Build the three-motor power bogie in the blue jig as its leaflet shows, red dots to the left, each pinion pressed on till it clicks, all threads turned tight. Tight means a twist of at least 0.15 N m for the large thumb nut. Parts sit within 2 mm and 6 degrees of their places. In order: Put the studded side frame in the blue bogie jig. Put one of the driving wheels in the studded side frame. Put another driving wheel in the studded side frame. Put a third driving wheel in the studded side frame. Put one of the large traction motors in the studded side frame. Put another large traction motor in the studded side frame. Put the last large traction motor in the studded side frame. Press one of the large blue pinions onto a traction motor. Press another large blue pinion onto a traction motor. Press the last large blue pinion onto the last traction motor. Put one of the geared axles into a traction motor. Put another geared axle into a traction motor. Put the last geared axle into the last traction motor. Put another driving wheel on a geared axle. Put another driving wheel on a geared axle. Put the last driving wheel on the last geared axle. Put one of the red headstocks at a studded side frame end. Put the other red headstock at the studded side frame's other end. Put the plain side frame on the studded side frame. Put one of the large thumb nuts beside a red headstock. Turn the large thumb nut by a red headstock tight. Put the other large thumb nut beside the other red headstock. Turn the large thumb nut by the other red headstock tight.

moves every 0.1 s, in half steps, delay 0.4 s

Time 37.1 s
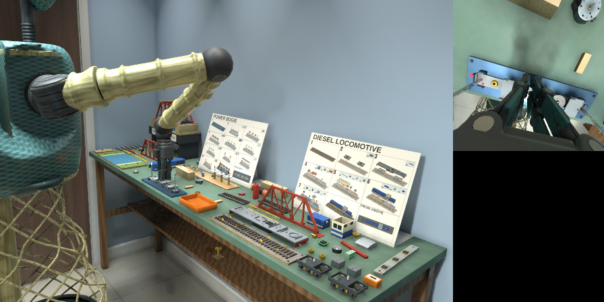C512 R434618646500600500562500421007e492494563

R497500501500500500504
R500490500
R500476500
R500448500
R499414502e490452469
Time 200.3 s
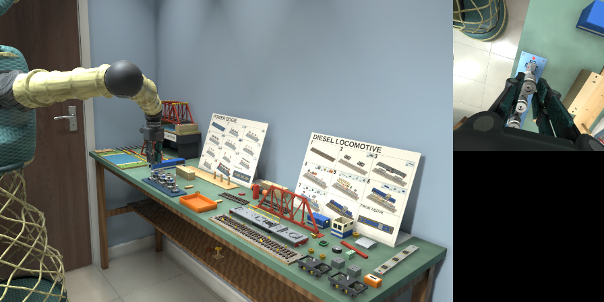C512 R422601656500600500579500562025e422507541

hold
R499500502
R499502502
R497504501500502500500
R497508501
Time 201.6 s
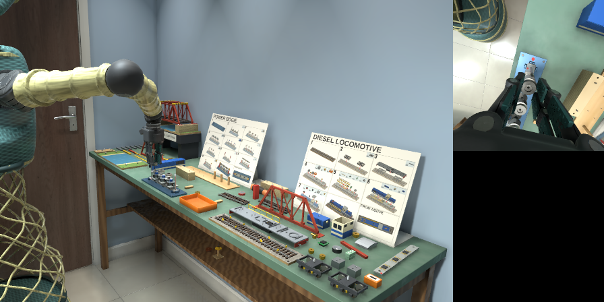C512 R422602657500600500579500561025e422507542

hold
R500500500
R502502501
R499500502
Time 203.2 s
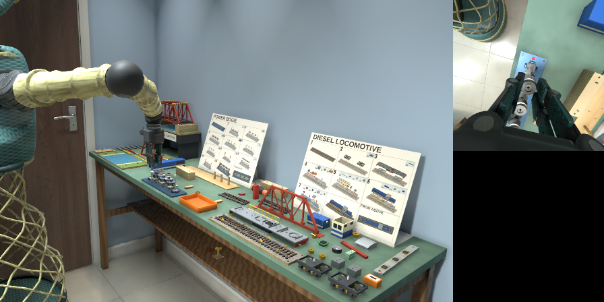C512 R422603656500600500579500561025e422507542

hold
hold
R498500499
R498502499
R497506501
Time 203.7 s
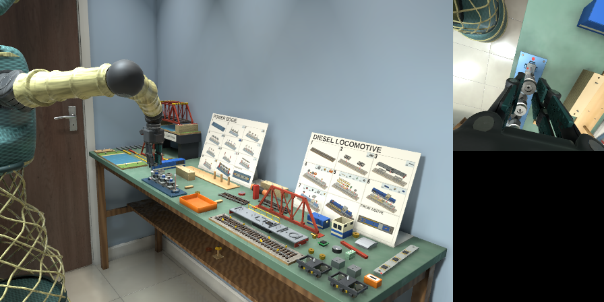C512 R422603657500600500579500561025e422507542

R499508502
R499510502
R500510500
R498510499
R497510501
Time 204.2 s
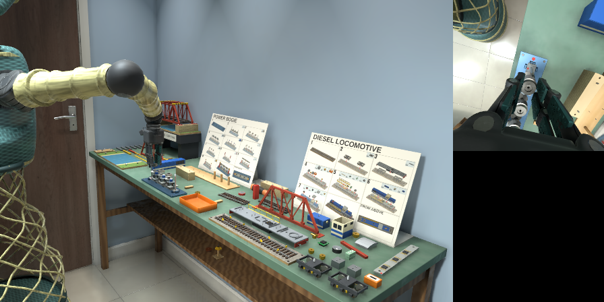C512 R421604656500600500579500561025e422506543

R497508501
hold
R500498500
hold
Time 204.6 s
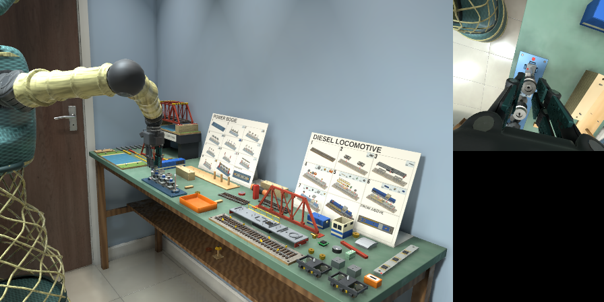C512 R422606656500600500579500561025e423506544

hold
R497500501
hold
hold
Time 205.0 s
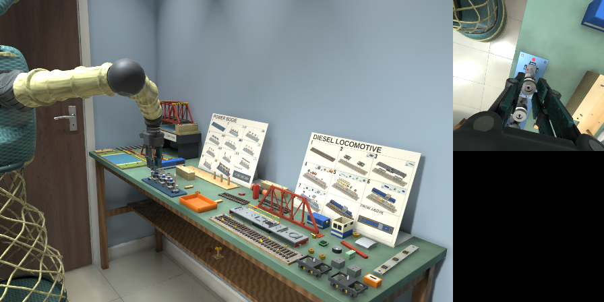C512 R422606657500600500579500561025e423506544

hold
R500500500500500500510
hold
hold
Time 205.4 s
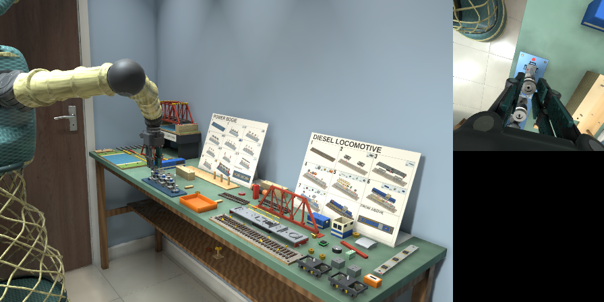C512 R421606657500600500579500561025e423506544

hold
R497490501
R497472501
R500454504500498500516
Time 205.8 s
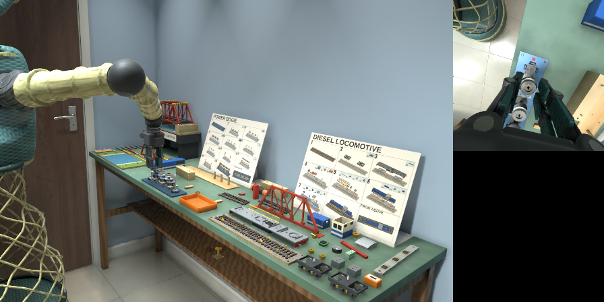C512 R422607656500600500579500561035e423506544

R503438511500496500500
R509444524500482500500
R517468542500458500500
R524490555498442499500
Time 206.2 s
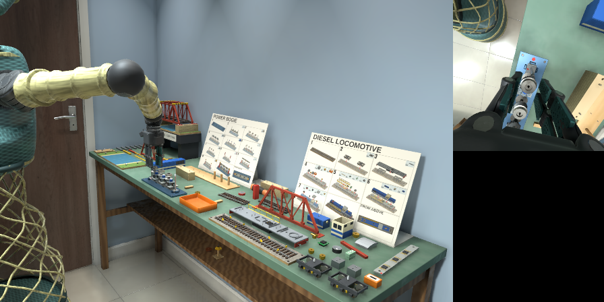C512 R422601657500600501579499562038e422507542

R525498561499434497500
R524500558501428498500
R525498556504426498500
R525498556502422497500
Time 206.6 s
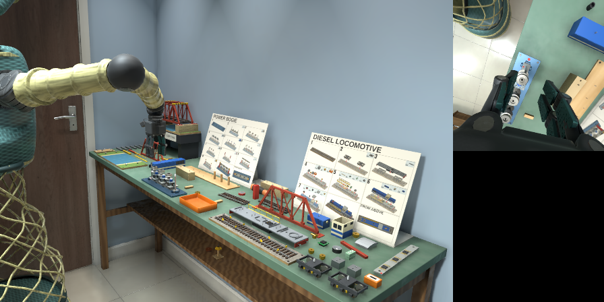C512 R424593663500600500564500577051e424496551

R526498559502418497500e513488558
R525498561502416497500
R524498558500414496500
R525498556500412496500
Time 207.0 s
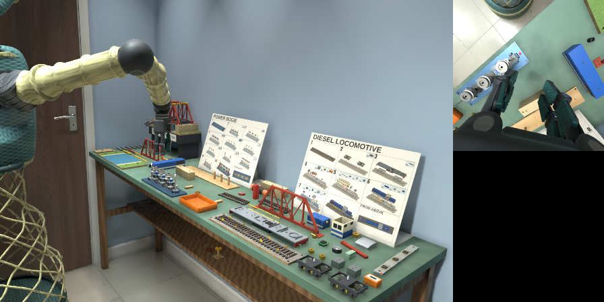C512 R430593676501600501514499599051e428488566

R524500558500412496500
R524500558500410496500
R524498558500408496500
R524498558499408495500
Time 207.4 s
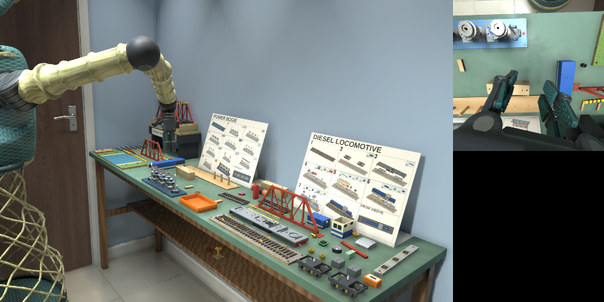C512 R436593689503600502451500587051e430486580

R524498558500406493500
R524498558500406493500
R525498556497406494500
R526498559497408494500
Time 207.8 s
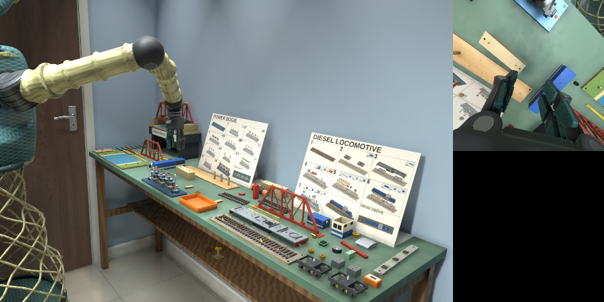C512 R442593703504600503404503528051e431485592

R526500559498408492500
R524500558498410492500
R524498558497410494500
R525498556497412494500
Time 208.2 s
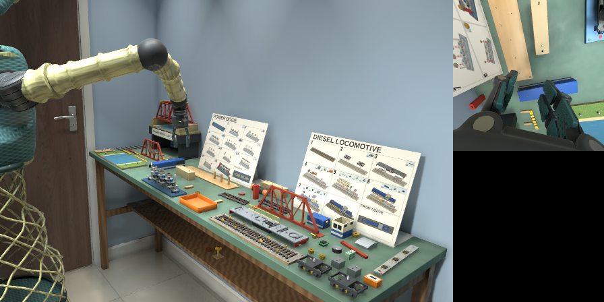C512 R448593716505600504409506459051e432487604

R524498558498414492500
R524498558498416492500
R525500556498420492500
R531500555495422493500
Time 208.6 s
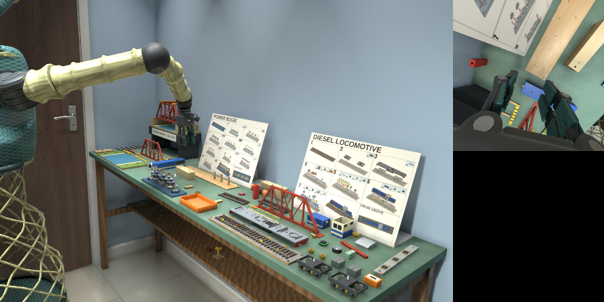C512 R454593729506600505456508411051e432491615

R535498552495426493500
R539500548498430492500
R545500542498434492500
R542512536497444494500
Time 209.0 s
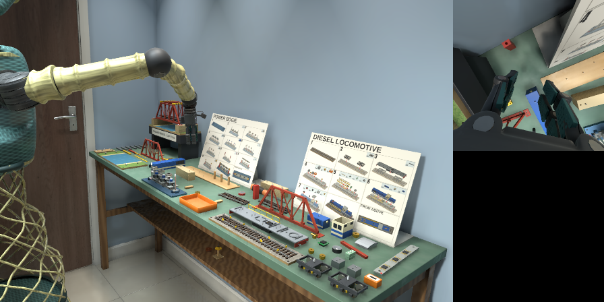C512 R460593741507600507516505401051e432495626

R532534528499464495500
R521548516500480496500
R509546505
R500530500
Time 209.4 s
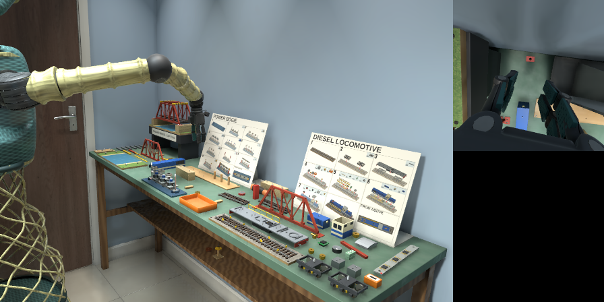C512 R468594750508599508557502418051e431501636

R497512501
hold
hold
hold
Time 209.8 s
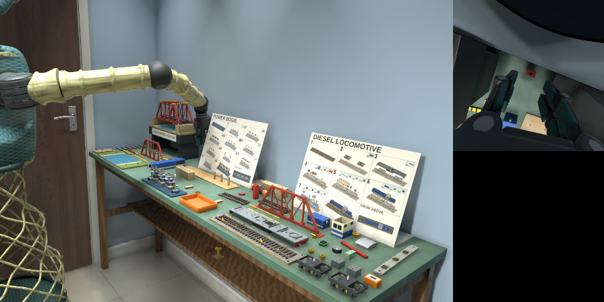C512 R472604753509599508568500426051e430507640

hold
R502508501500500500478
R502520504500502500500
R502534504
R502538504
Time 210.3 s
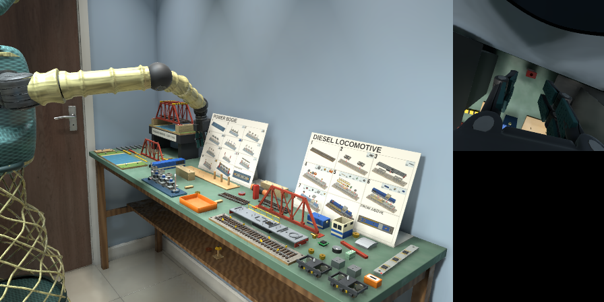C512 R472604753509599509568500426051e430507640

R502528501
R500518500
R498510499
R497504501
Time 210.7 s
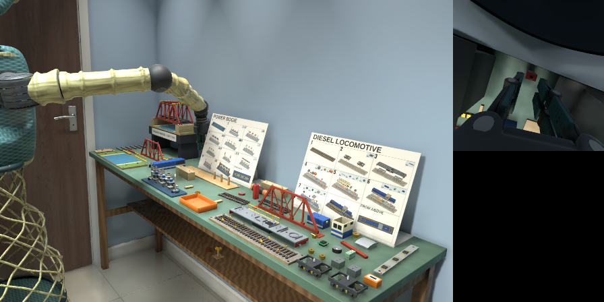C512 R472610754509599508567500426029e430511642

hold
R500498500500500500485
R500498500
hold
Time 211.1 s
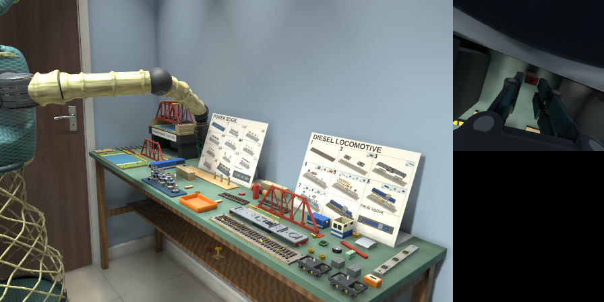C512 R473614754509599508567500426029e430513643

hold
hold
hold
R495484497500500500490
